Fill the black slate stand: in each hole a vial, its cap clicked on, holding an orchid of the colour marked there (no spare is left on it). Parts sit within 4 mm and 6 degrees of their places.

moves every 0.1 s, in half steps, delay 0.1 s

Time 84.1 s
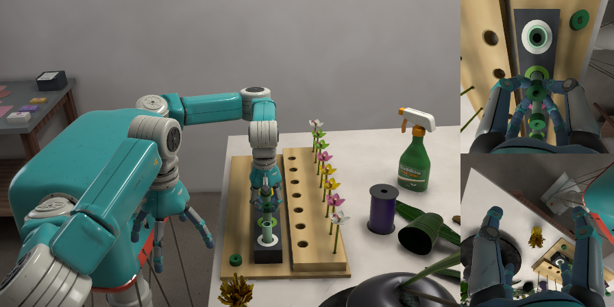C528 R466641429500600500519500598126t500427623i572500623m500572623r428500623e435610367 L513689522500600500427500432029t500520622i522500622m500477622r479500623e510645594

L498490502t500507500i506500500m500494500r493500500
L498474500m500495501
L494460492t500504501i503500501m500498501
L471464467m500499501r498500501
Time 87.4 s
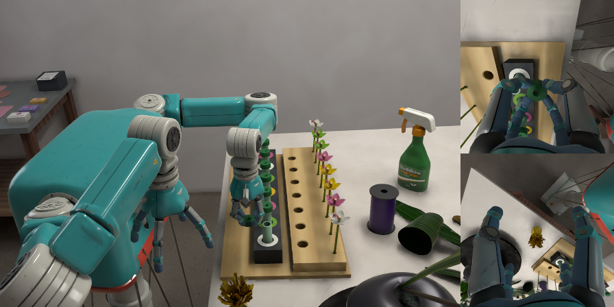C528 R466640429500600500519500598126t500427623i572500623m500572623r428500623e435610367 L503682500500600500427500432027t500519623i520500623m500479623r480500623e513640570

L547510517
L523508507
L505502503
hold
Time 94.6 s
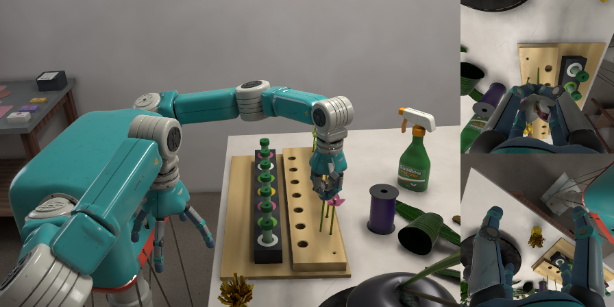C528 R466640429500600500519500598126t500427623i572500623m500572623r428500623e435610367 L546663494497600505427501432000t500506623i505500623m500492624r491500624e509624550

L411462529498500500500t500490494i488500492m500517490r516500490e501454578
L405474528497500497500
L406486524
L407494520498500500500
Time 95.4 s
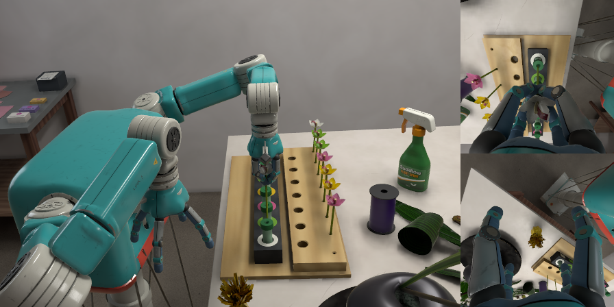C528 R466640429500600500519500598126t500427623i572500623m500572623r428500623e435610367 L513658503501600500427501432000t500506623i505500622m500493624r491500623e510614575

L498498500i493500496
Lt500492496
hold
L498498500500498498500
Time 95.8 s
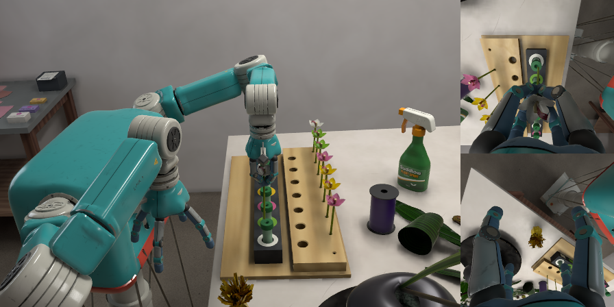C528 R466640429500600500519500598126t500427623i572500623m500572623r428500623e435610367 L512658503500600500427500432000t500506623i505500622m500493624r491500623e510615575

L499500496503494497500
L499502494505492495500
L501504494507490495500
L500510498
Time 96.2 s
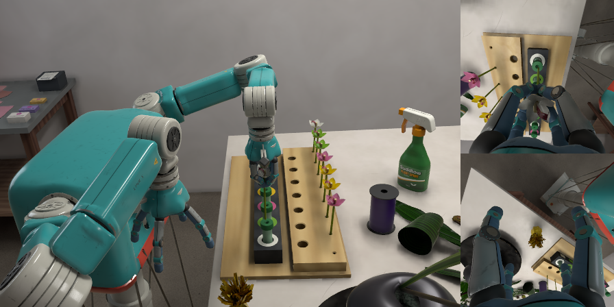C528 R466640429500600500519500598126t500427623i572500623m500572623r428500623e435610367 L513659502503600503430504429000t500506623i505500622m500493624r491500623e510614574

L498516500
L498536502
L498560502i494500497r512500493
L498576500t500491495i493500496m499514492r514500492
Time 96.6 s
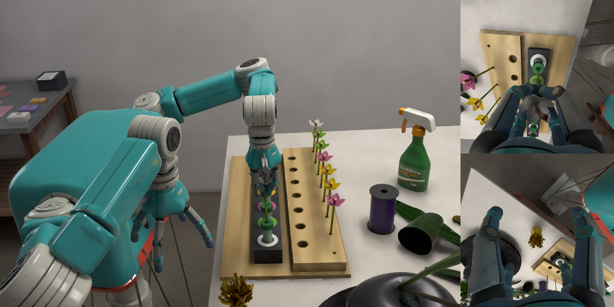C528 R466640429500600500519500598126t500427623i572500623m500572623r428500623e435610367 L513665502503600504432505427000t500506623i505500622m500493624r491500623e510616573

L498580500500498500500t500490494i491500495m499515491r515500491
L498574502t500489494i489500494m499517490r516500491
L498562502t500489493
L498540500m500517489
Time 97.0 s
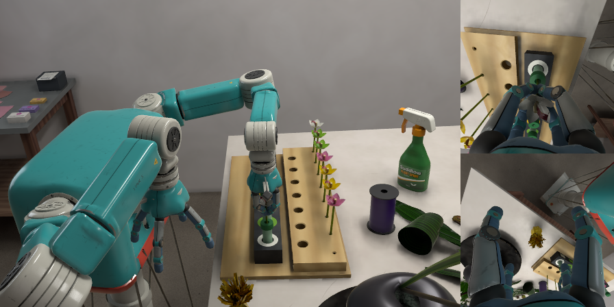C528 R466640429500600500519500598126t500427623i572500623m500572623r428500623e435610367 L513681502503600504432505427000t500505623i505500622m500493624r492500623e512625573

L498518500i490500494r516500490
hold
Li487500492
Lt500490495i488500493m500515491r514500492
L500502502t500496498i495500497m500507497r507500497
L498500502t500501500i501500500m500499500r499500500
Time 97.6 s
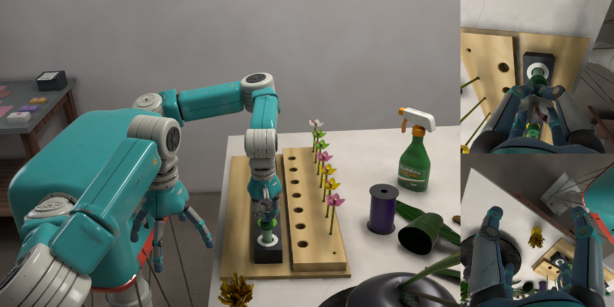C528 R466640429500600500519500598126t500427623i572500623m500572623r428500623e435610367 L513684502503600504432505427000t500505623i505500622m500493623r492500623e513627573

L498498502t500502500i502500500m500498500r499500500
Lt500503500i503500500m500497500r498500500
L500496500t500504500i504500500m500496500r497500500
L500494500t500510500i510500501m500490500r490500500
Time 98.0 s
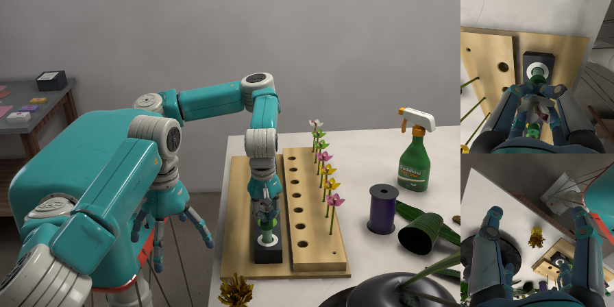C528 R466640429500600500519500598126t500427623i572500623m500572623r428500623e435610367 L512684502503600504432505427005t500508623i507500622m500490624r489500623e513627573

L498490500t500517500i518500501m500484500r483500500
L498488502t500522500i524500501m500478500r477500500
L498486502t500522500i524500501m500478500r478500500
L498484500i517500500r486500500
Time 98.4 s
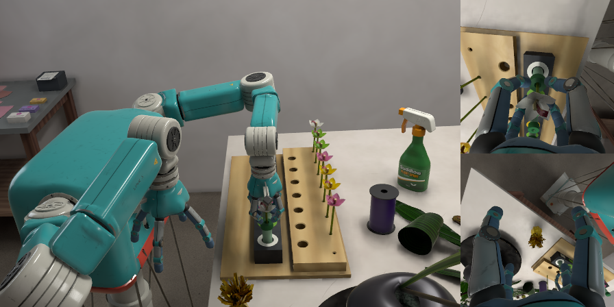C528 R466640429500600500519500598126t500427623i572500623m500572623r428500623e435610367 L513683502503600504432505427041t500528623i526500623m500473624r472500624e513627573

L498472500
L498458500e495472497
L514444503
L533434508
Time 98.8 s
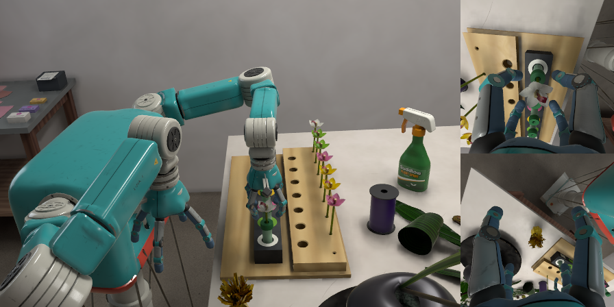C528 R466641429500600500519500598126t500427623i572500623m500572623r428500623e435610367 L513676502503600504432505427064t500539623i539500623m500462624r462500623e512623573

L563448512502502502500
L591476515501504504500
L605494516501506504500
L607498516501506504500
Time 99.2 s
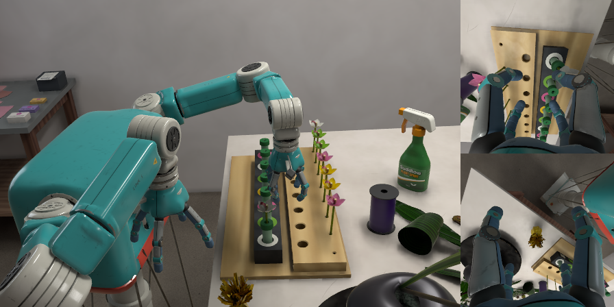C528 R466640429500600500519500598126t500427623i572500623m500572623r428500623e435610367 L529667505501600505431504428064t500539623i539500623m500461623r461500623e511619573

L605500516501504504500
L601500515499504504500
L579512512499504504500
L550528507502504502500
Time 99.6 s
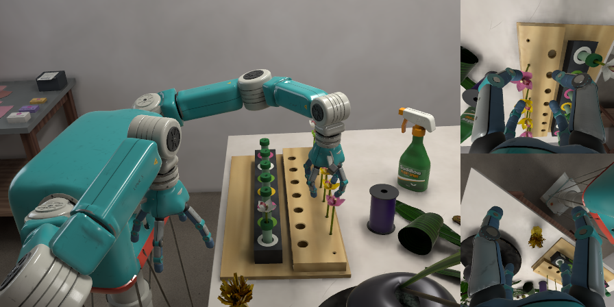C528 R466640429500600500519500598126t500427623i572500623m500572623r428500623e435610367 L552668508496600505428501430064t500539623i539500623m500461623r461500623e512622566

L524526503
L506508501500502500500
L500498502
hold
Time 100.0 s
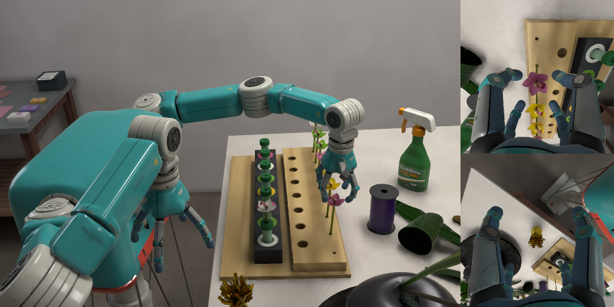C528 R466640429500600500519500598126t500427623i572500623m500572623r428500623e435610367 L557673509495600506427501432064t500539623i539500623m500461623r461500623e511625560

L498498500t500498500i498500500m500502500r502500500
L498528502t500495500i495500500m500506500r506500500
L495568503t500495500
L495574505t500494500i495500500m500506500r506500500
L497550503t500494500i495500500m500506500r506500500
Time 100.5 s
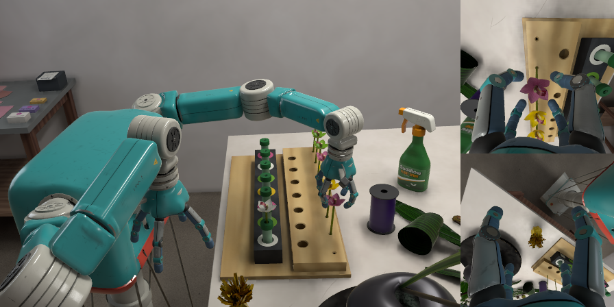C528 R466640429500600500519500598126t500427623i572500623m500572623r428500623e435610367 L556680509495600506427501432057t500535623i536500623m500465624r465500624e512629562

L498520502t500494500i495500500m500506500r506500500
L496504499t500494500i495500500m500506500r506500500
Lt500494500i495500500m500506500r506500500
Lt500494500i495500500m500506500r506500500
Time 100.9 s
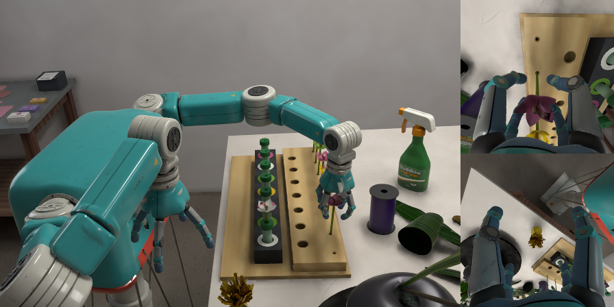C528 R466640429500600500519500598126t500427623i572500623m500572623r428500623e435610367 L556687509495600506427501432043t500528623i530500623m500472624r472500624e513633563

Lt500494500i495500500m500506500r506500500
Lt500494500i495500500m500506500r506500500
Lt500494500i495500500m500506500r506500500
Lt500494500i495500500m500506500r506500500
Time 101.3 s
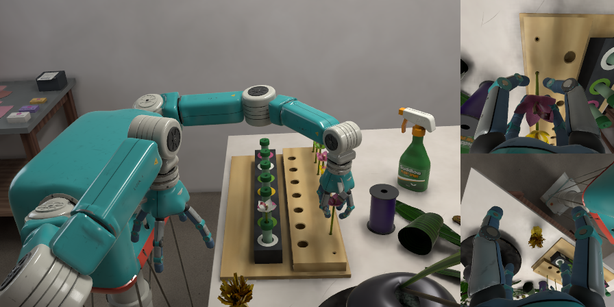C528 R466640429500600500519500598126t500427623i572500623m500572623r428500623e435610367 L556687509495600506427501432029t500521623i525500623m500478624r478500624e513633563

Lt500494500i495500500m500506500r506500500
Lt500494500i495500500m500506500r506500500
Lt500494500i495500500m500507500r507500500
L498498502t500494500i494500500m500507499r507500499
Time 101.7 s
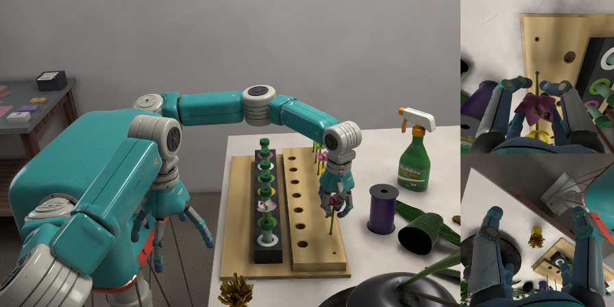C528 R466640429500600500519500598126t500427623i572500623m500572623r428500623e435610367 L556687509495600506427501432015t500513624i519500623m500485624r485500624e513633563

Lt500494500i494500500m500507499r507500499
Lt500494499i494500499m500507499r507500499
Lt500499499i494500499m500501499r504500499
Li494500500r500500499
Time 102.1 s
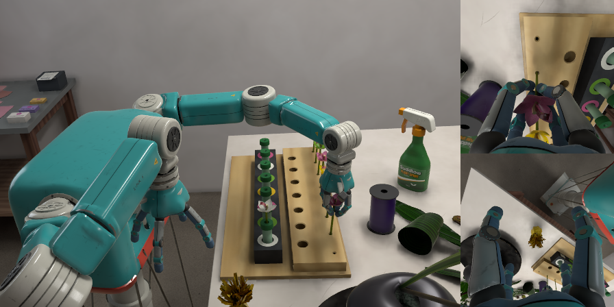C528 R466640429500600500519500598126t500427623i572500623m500572623r428500623e435610367 L556687509495600506427501432003t500507624i513500623m500490624r491500624e513633563

hold
L500496500i495500500
L500474498i494500500
L498444498t500496498i495500497m500506497r506500497
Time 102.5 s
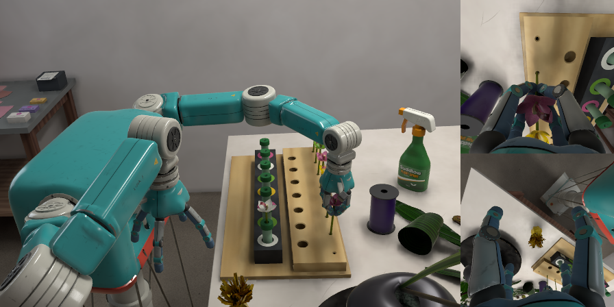C528 R466640429500600500519500598126t500427623i572500623m500572623r428500623e435610367 L556687509495600506427501432004t500508623i508500624m500490623r491500623e513633563

L488420506t500493496i490500493m500511494r512500493
L475410519t500493496m500511494
L459414538498500498500r511500494
L441428552
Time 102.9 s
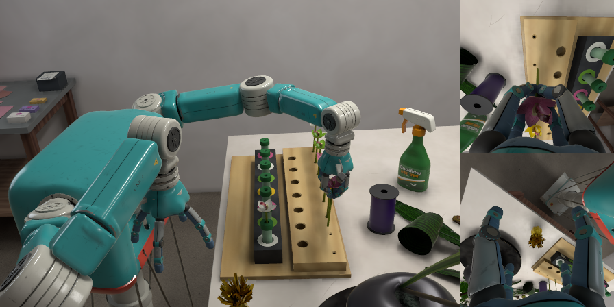C528 R466640429500600500519500598126t500427623i572500623m500572623r428500623e435610367 L554672511496600506427501432001t500506622i506500623m500491623r492500623e512625565

L429442562497500497500t500494497i490500494m500511494r512500494
L422454564t500493496i489500493m500513493r513500493
L418466563498500500500t500492496i487500493m500514492r515500492
L414478562498500500500t500492495i487500492r515500491e469480591
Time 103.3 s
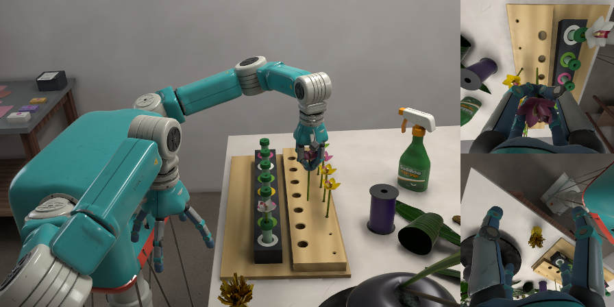C528 R466640429500600500519500598126t500427623i572500623m500572623r428500623e435610367 L540659523498600504427501432001t500506622i506500622m500492622r492500623e509618586

L412488560498500500500
L413496558498500500500i488500492m500514492
L427504549496500499500i488500493
L444512537496500499500
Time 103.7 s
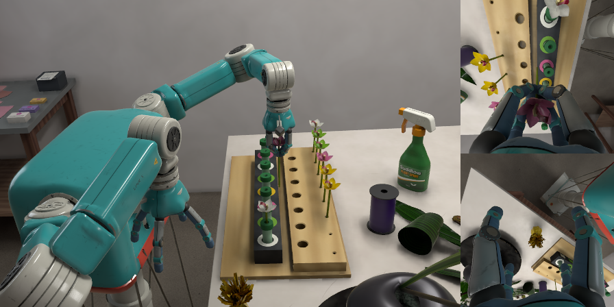C528 R466640429500600500519500598126t500427623i572500623m500572623r428500623e435610367 L522657536500600502427501432000t500505622i505500622m500492622r492500623e502615605

L469510520t500493496i490500494m500513492r514500492
L488504506500500500500t500496498i493500496m500510495r511500494
hold
Lt500495497
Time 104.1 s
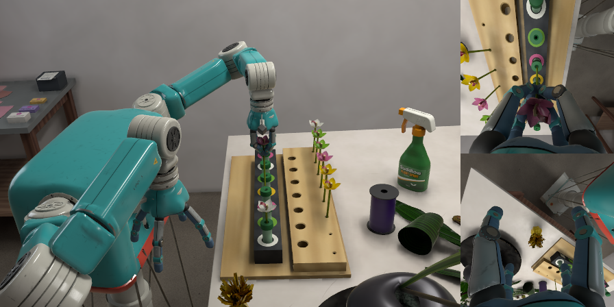C528 R466640429500600500519500598126t500427623i572500623m500572623r428500623e435610367 L514659542500600500427500432000t500505622i506500622m500492622r492500623e498615612

hold
L500502502
L502508502
L502516502
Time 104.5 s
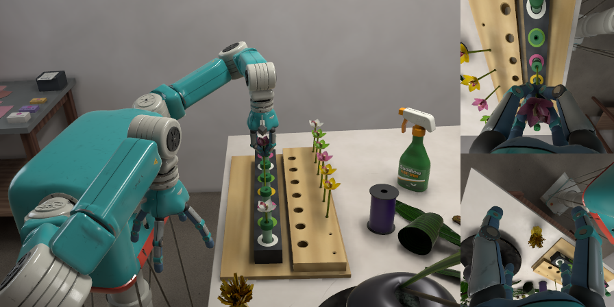C528 R466640429500600500519500598126t500427623i572500623m500572623r428500623e435610367 L514659542500600500427500432000t500506622i506500623m500492623r492500623e498616612

L502520502
L498538500504500499500
L495560493509502498500
L496574491t500494497i492500496m500512493r513500493
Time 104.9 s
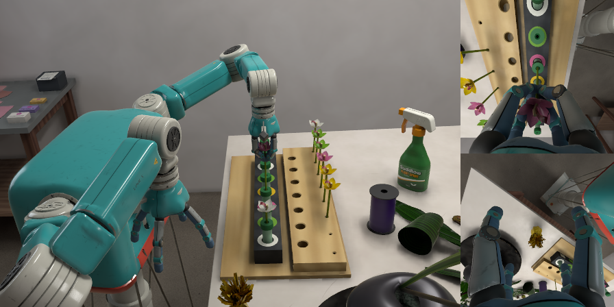C528 R466640429500600500519500598126t500427623i572500623m500572623r428500623e435610367 L515665542501600501427501432000t500505622i506500622m500492623r492500623e499618612

L497580495t500493496i490500495m501513492r514500492
L498576502t500492495i489500493m501515491r515500490
L497564503r515500491
L498540502i489500494m501514492e502514498
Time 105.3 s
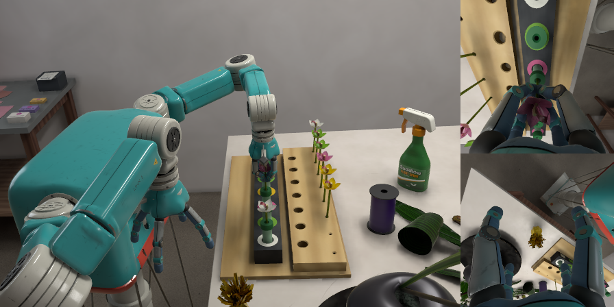C528 R466640429500600500519500598126t500427623i572500623m500572623r428500623e435610367 L514681541501600504426503433000t500505622i506500623m500492622r493500622e502626611

L498516500m501514491
hold
hold
L500502502t500493497i491499495m501513493r514500492
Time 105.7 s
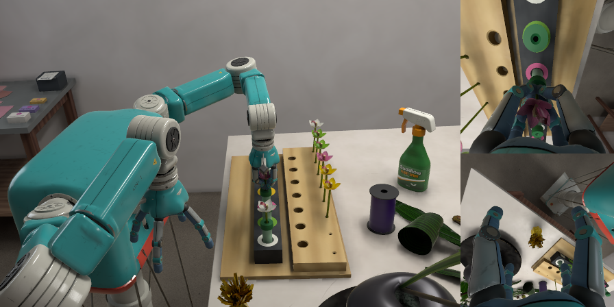C528 R466640429500600500519500598126t500427623i572500623m500572623r428500623e435610367 L514685541502600503426503433000t500505622i505500622m500492622r493500622e502627611

L500500502t500497499i496500498m500506497r506500497
L500500500t500500499i501500500m500499500r499500500
L498498500t500502499i502500500m500498500r498500500
L498496502t500503500i503500500m500497500r497500500
Lt500504500i504500500m500497500r497500500
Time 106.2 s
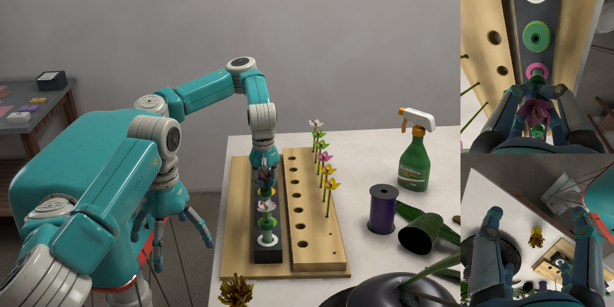C528 R466640429500600500519500598126t500427623i572500623m500572623r428500623e435610367 L514685541501600503426503433003t500507622i507500623m500490622r490500623e502627611

L500492500t500510501i511500500m500490500r490500500
L498488500t500518501i519500500m500482500r483500500
L498484500t500522501i525500501m500476501r476500501
L498482500t500522501i523500501m500479501r479500501
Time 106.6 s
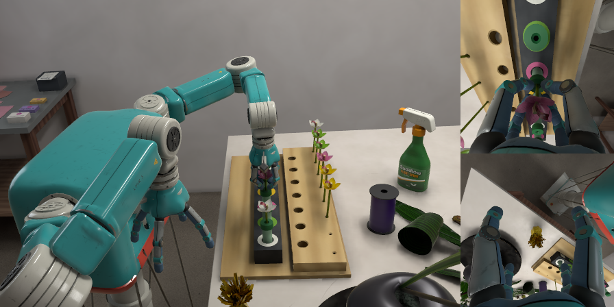C528 R466640429500600500519500598126t500427623i572500623m500572623r428500623e435610367 L514684541501600504426503433029t500521623i520500623m500478622r479500623e502626611

L498468502
L502452502
L518436502
L540432505
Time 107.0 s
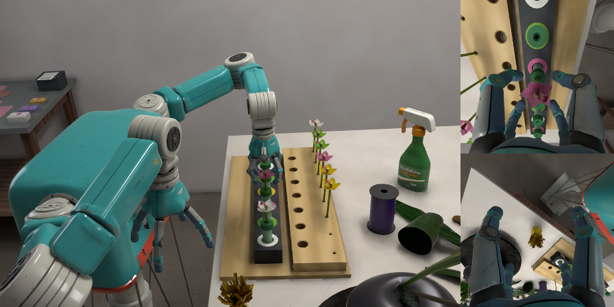C528 R466640429500600500519500598126t500427623i572500623m500572623r428500623e435610367 L515676541501600503426503433063t500538624i538500624m500462623r462500624e501623611

L570454510502500502500
L595482513
L607496516501500504500
L611498517
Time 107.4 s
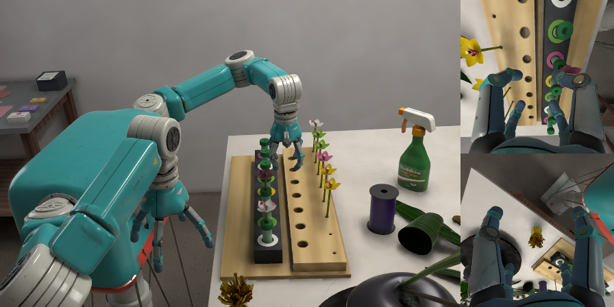C528 R466640429500600500519500598126t500427623i572500623m500572623r428500623e435610367 L532668543499600504426502433064t500539624i539500623m500461623r462500624e502621608

L607500516502498502500
L599502514502498502500
L573516511502500502500
L543530508502500502500
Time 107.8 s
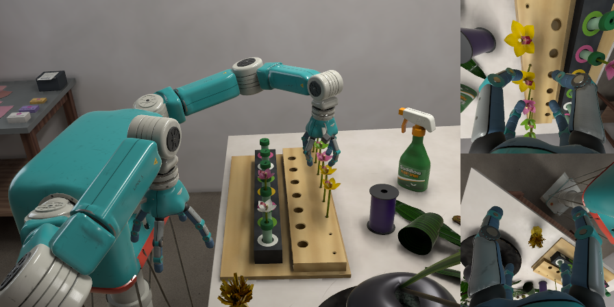C528 R466640429500600500519500598126t500427623i572500623m500572623r428500623e435610367 L555669547496600505427500432064t500539624i539500623m500461623r462500624e507624598

L518522504
hold
L498498500
hold
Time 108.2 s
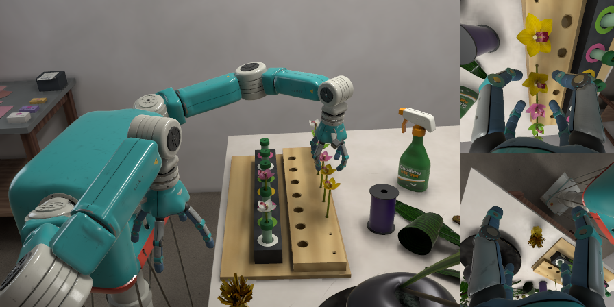C528 R466640429500600500519500598126t500427623i572500623m500572623r428500623e435610367 L558673547495600506426500432064t500539624i539500623m500461623r462500624e509626595

L498504502t500495500i495500500m500504500r505500500
L497540503t500494500m500505500r506500500e501512506
L495574505t500494500i494500500m500505500
L495566503t500494500i494500500m500505500r506500500
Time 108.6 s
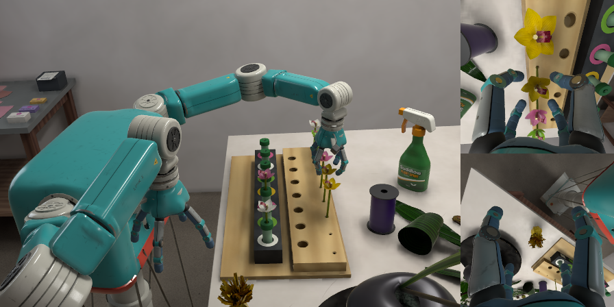C528 R466640429500600500519500598126t500427623i572500623m500572623r428500623e435610367 L558679548495600506427500432056t500534624i535500624m500464623r466500624e509627595

L498538502t500494500i494500500m500505500r506500500
L496516499t500494500i494500500m500505500r506500500
Lt500494500i494500500m500505500r506500500
Lt500494500i494500500m500505500r506500500
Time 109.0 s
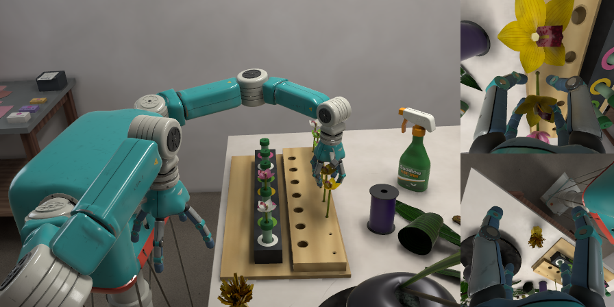C528 R466640429500600500519500598126t500427623i572500623m500572623r428500623e435610367 L558688548495600506426500432044t500527624i529500624m500470623r472500624e509632596

Lt500494500i494500500m500505500r506500500
Lt500494500i494500500m500505500r506500500
Lt500494500i494500500m500505500r506500500
Lt500494500i494500500m500505500r506500500
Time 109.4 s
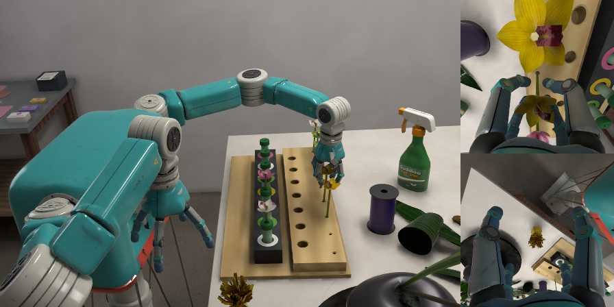C528 R466640429500600500519500598126t500427623i572500623m500572623r428500623e435610367 L558688548495600506426500432031t500520624i522500624m500475623r479500624e509632597

Lt500494500i494500500m500505500r507500500
Lt500494500i494500500m500505500r507500500
Lt500494499i494500499m500506499r507500499
Lt500494499i493500499m500506500r507500499
